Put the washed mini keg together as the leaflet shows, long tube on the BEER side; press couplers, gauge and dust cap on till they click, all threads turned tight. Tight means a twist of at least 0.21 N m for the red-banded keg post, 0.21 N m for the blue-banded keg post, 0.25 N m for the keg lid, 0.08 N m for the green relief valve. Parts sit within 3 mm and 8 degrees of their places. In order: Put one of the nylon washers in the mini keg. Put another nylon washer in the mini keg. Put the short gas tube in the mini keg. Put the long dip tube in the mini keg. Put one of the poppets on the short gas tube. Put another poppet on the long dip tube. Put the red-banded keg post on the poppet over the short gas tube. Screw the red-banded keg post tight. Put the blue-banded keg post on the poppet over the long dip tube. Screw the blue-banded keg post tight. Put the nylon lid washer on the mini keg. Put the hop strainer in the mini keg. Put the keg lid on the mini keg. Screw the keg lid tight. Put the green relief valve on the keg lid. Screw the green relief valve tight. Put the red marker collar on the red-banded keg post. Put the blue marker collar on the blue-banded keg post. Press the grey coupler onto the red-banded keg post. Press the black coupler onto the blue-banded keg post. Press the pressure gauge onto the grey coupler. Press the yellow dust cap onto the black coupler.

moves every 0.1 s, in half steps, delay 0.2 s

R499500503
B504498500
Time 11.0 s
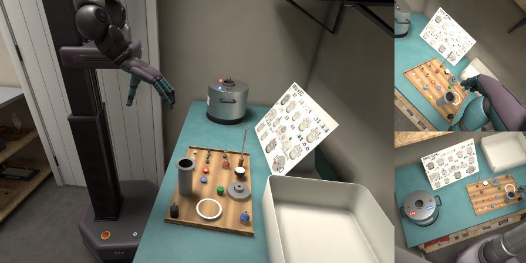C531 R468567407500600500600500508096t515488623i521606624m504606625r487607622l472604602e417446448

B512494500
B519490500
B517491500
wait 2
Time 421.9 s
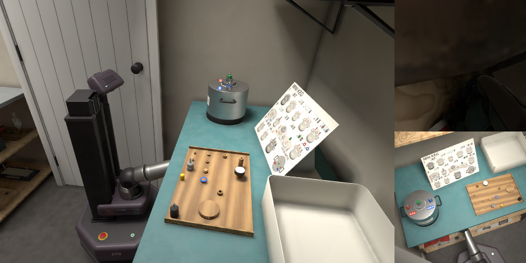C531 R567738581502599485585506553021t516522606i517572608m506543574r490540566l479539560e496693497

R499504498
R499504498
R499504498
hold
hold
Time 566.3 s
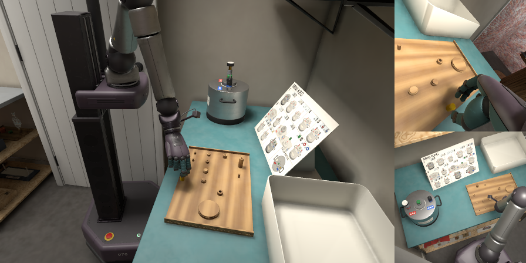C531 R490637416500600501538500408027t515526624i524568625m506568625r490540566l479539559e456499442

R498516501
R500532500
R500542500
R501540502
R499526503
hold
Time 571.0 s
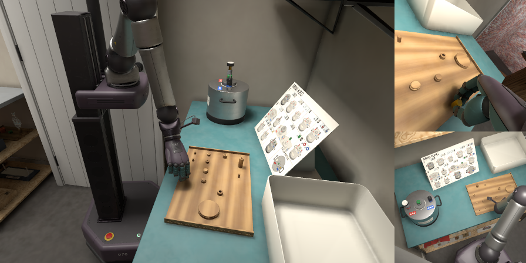C531 R490644416500600501538500408006t516537623i524561625m506557625r490540563l479539557e459506436

Rr500500497l500500498
hold
Rt500509497i499494498m501497499r500501497l500501498
Rt500507498i499495498
Rt500503499i500498499m500499499r500500501l501500500
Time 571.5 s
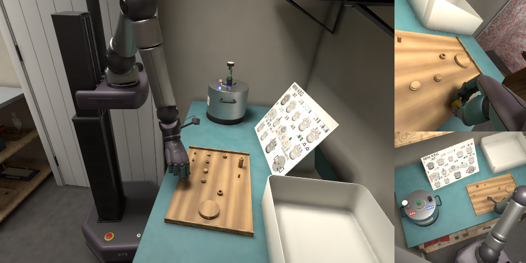C531 R490644416500600501538500408006t515536624i524559626m506556625r490540559l478540553e459506436

Rt500499500i500501500m499501500l500499501
Rt500497500i500503500m499503500
Rt500496500i500505500m499505500
Rt500494500i499506500m500508500r500500502l500500502
Ri499503500
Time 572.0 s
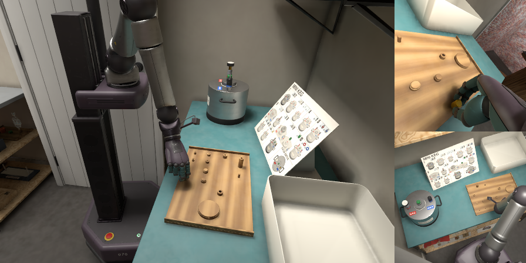C531 R490644416500600501538500408012t515533624i524562625m505558625r490540560l478540554e459506436

Rm501503500r500500502
Rt500499500m501501500r500500502l500500502
Rr500500502
R501498502t500505500i500495500m500496500r500500504l501499504
hold
Ri500495500m500495500
Rt500504500i500495500m500495500
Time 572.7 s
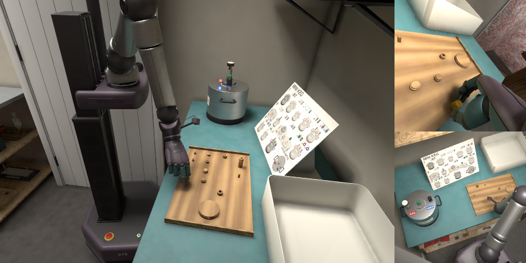C531 R490644416500600501538500408021t515529624i523565625m506565625r490540564l478540557e459506436

Rt500504500i500495500m500495500
Rt500499500i500494500m500495500
Rt500503499i500498499m500499499
Rt501510497i499496498m500497498r500501498l500500498
Rt502517494i499495497m500496497r500500497
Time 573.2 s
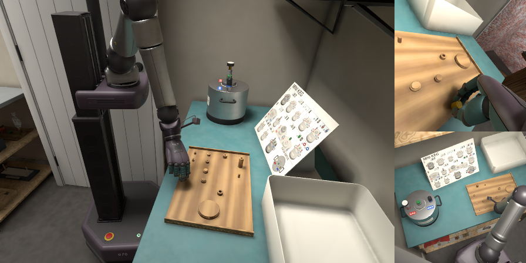C531 R490644416500600501538500408010t515533625i524558626m506558626r490540566l479539560e459506437

Rt502517494i499494497m500494497l501500497
Rt501515495i498492497r500500497l501501497
Ri498491497m499493497r500500497
Rt501513496r500500497l500500498
Rr500500497l500500498
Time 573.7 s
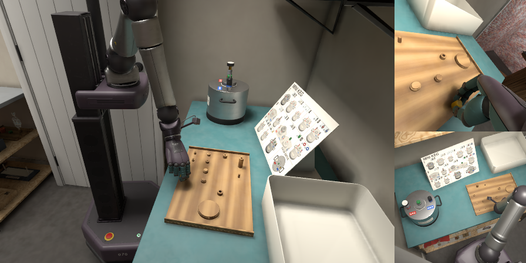C531 R490644416500600501538500408007t516536623i524559625m507558625r490540563l479539556e459506437

hold
Rt502514495r500501497l500501498
hold
R498492501
R499480503r499501499l500501498
R503464512500496500500e489468523
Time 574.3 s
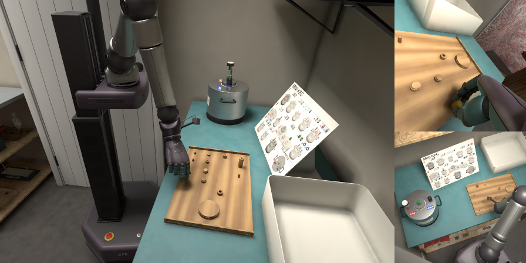C531 R490644416500600501538500408007t515536624i524558625m506557625r490541558l479540553e459506437

R512448530498490501500e488454539
R523436556498482501500m500494498r500501499
R533426582500478500500
R540422601500474500500
R546420611500472500500
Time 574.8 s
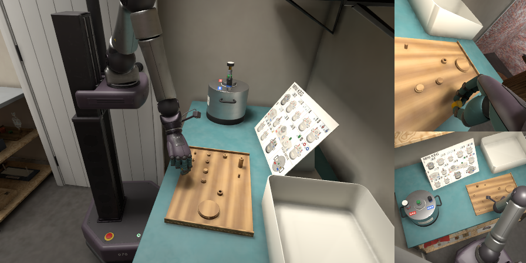C531 R492637420500600500542500409007t515536624i524558625m506557625r490542557l478541551e457500442

R548422617500470500500
R548424617500470500500
R549424618500470500500
R549426618500470500500e466450599
R550426620500468500500
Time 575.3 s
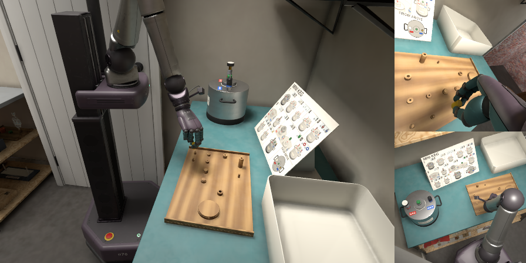C531 R501621441500600500558500419007t515536624i524558625m506557625r490542556l478541551e456486462

R549428618502470499500
R550428620502470499500
R550430620502470499500
R550430620500470500500
R550432620500470500500
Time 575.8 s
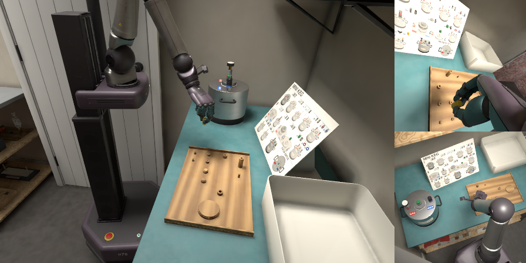C531 R511607464500600499574499432007t515536624i524558625m506557625r490542556l478541551e448477480

R550432620501470502500
R550432620501470502500
R551432622503470501500
R551434622502468499500
R551436622502468499500
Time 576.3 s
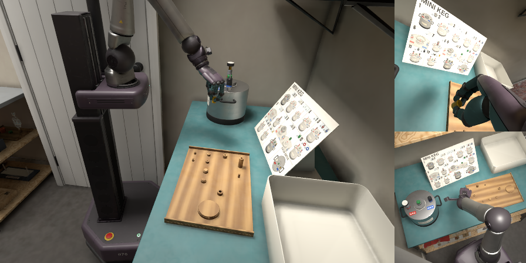C531 R522593488500600499586499449007t515536624i524558625m506557625r490542556l478541551e441474489

R551436622500470500500
R551438622500470500500
R552440624500470500500
R550446620502470499500
R547454615502472499500
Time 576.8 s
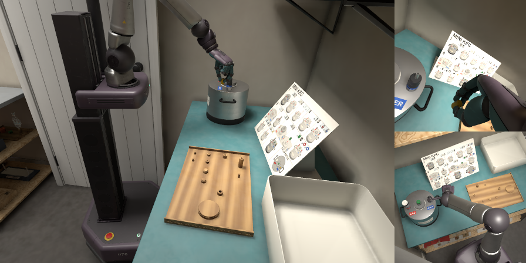C531 R532581513500600499595500468007t515536624i524558625m506557625r490542556l478541551e442474490

R539472594502478499500
R528494566500484500500
R514510538
R505512515
R500506504502498499500
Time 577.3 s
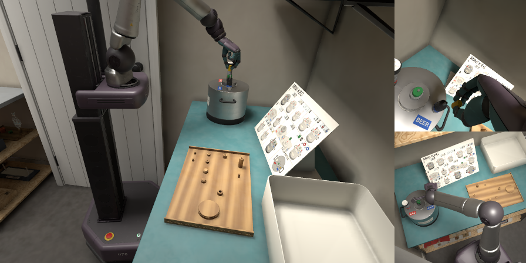C531 R541573534500600499599500485007t515536624i524558625m506557625r490542556l478541551e451477490

hold
Ri498490497m500494497r500501499
hold
hold
hold
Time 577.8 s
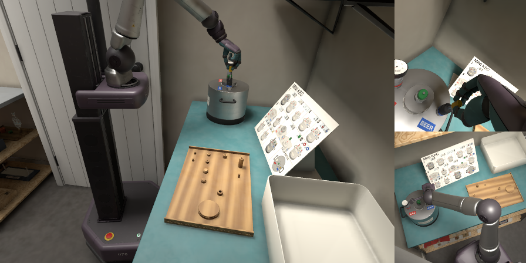C531 R542575537500600500599500487007t515536624i524558625m506557625r490542556l478541551e454478491

R498498496
R497498495
hold
hold
hold
hold
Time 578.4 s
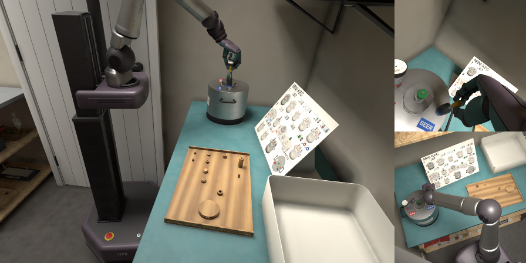C531 R542575536500600500599500487007t515536624i524558626m506557625r490543556l478541551e453478490

R499500498502500495500
R498504496504500489500
R498508496505500487500
R496510497505500491500
R497510499
R497510499
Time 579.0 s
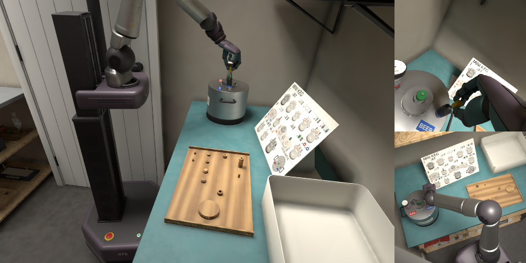C531 R542575536505600501599495487007t515536624i524558626m506557625r490543556l478541551e452477491

R497510499
R498510496
R498508496
R498508496
R497506499
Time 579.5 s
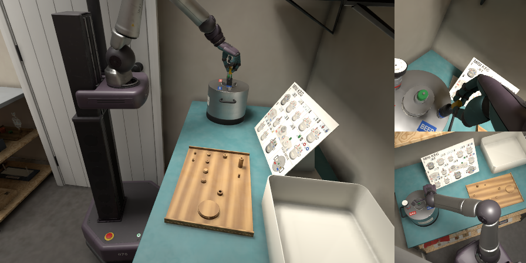C531 R542578536506600502599494487007t515536624i524558626m506557625r490543556l478541551e453477492

R497506499
R497504499
hold
Rt502513496i497490496
hold
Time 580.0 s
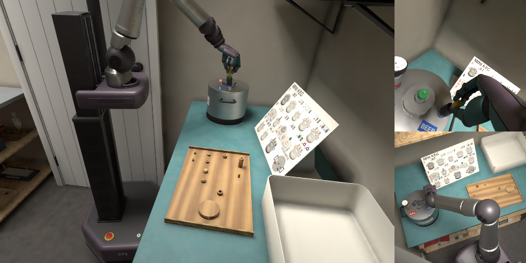C531 R542579536506600502599494487007t515536624i524558626m506557625r490543556l478541551e454478492

hold
R499502498t503520493i498487495m500492496
R498504496t503522491i498487494m500491495
R498508496
R497510499i497487494
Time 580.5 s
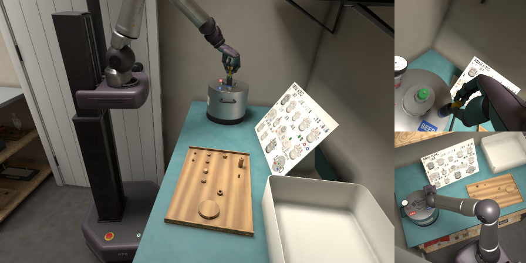C531 R542580536506600502599494487007t515535624i523557625m506557625r490543556l478541551e454478492

R497512499
R497512499
R498512496
R499512498
R499512498
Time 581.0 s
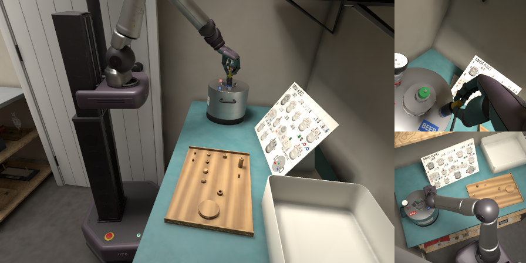C531 R542582536506600502599494487007t515536624i523558625m506557625r490543556l478541551e455478492

R497512499
R496512497
R496516497
R497516499
hold
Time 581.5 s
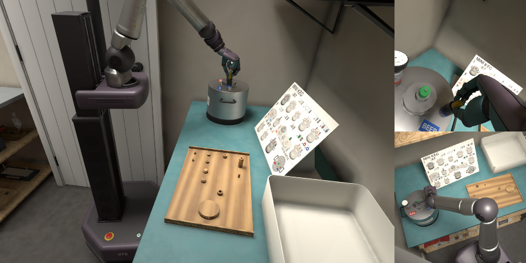C531 R542583536506600502599494487007t515536624i523558625m506557624r490543556l478541551e456479493

hold
hold
R496502497
R495494498t502522492m499492497
R496492497
hold
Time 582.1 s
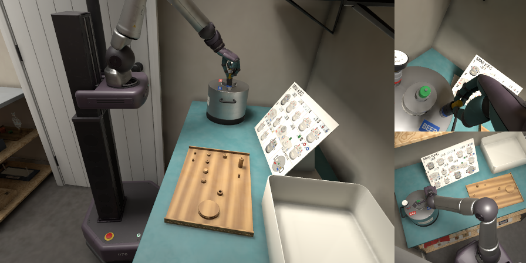C531 R542584536507600502599494487007t515535624i523557625m506556624r490543556l478541551e457479493

R496494497
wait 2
Rt502516494i499489496m500493497
Rt501505498i500496499m500498499
Rt500499500i500501500m500501500
Rt500497500i499503500m500503500
Rt500495500i500505500m500505500
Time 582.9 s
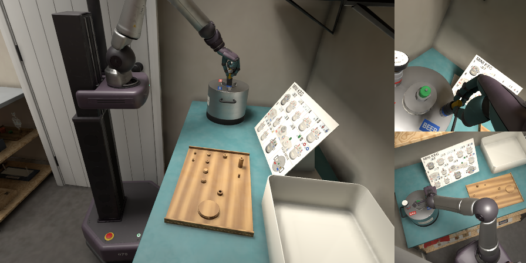C531 R542583536506600502599494487007t515536624i524558625m505557625r490543556l478541551e456479492

Rt500493500i499506500m500507500r500498504l500500503
Rt500495500m501506500l500499503
Ri500502500r500498507l501498506
Ri501500500l500499504
Rr500500504l500500503
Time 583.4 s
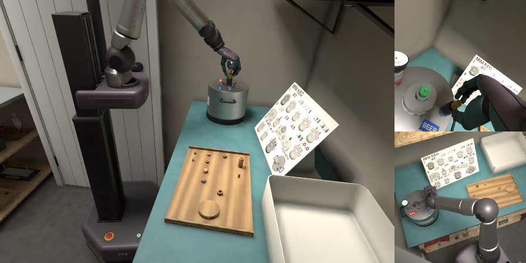C531 R542583536506600502599494487022t515529624i523566626m506564625r490541559l478541553e456479492

Rr500500502l500500502
Rm500500501r500500502
Rr500500502
Rl501500501
hold
R496488497l500500501
R494466496
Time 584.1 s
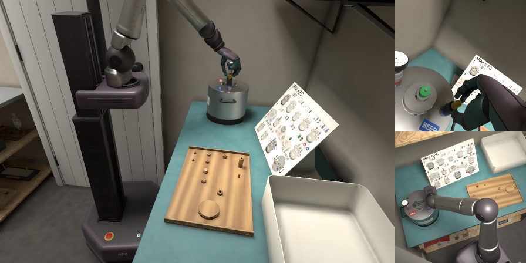C531 R542583536506600502599494487023t515528624i524566626m506566626r490541566l479539558e456479492

R472444489t500488501i500512500m500512500
R443430479t500481501i500519500m500519500
R414426471
R398426465
R405434469
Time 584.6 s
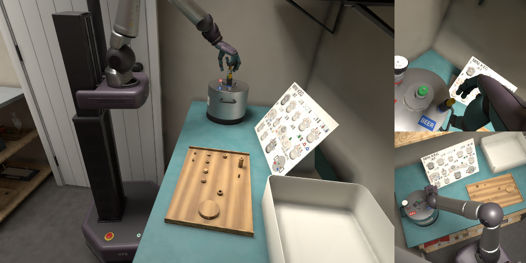C531 R537575534506600502599494487050t515515625i524580626m506580626r490541566l478539559e449476491

R422448473
R447464483
R472480489
hold
hold
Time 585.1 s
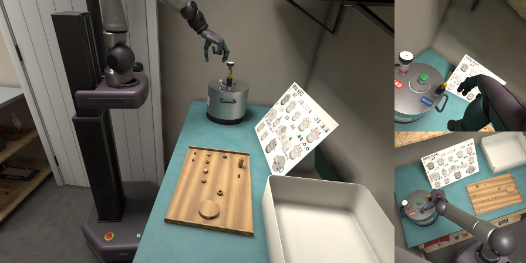C531 R522564529507600502599494487061t515509625i524584626m506585626r490541566l478539559e421472496

hold
hold
hold
hold
hold
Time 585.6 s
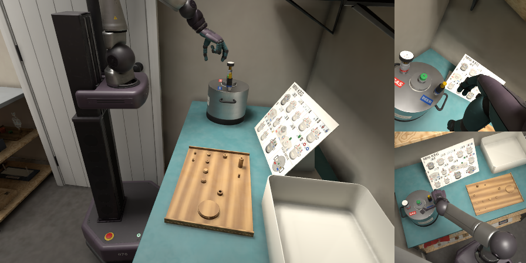C531 R521563529506600502599494487061t515509625i524584626m506585626r490541566l478539559e418472497

hold
hold
hold
hold
hold
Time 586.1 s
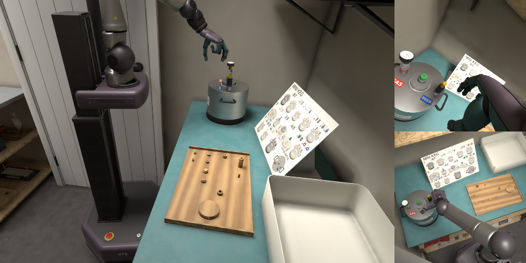C531 R521563529506600502599494487061t515509625i524584626m506585626r490541566l478539559e418472497

done
